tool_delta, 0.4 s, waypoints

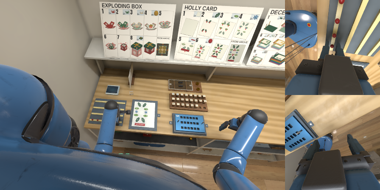R 529 802 241, 0 100 0, 92 0 -39, 94. L -174 895 343, 0 100 0, 9 0 100, 24. Base. Head 23 58. Camera 919, 0 85 53, 100 0 0

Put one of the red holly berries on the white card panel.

R500500500 L500500499500499499487 B500500499 E496500
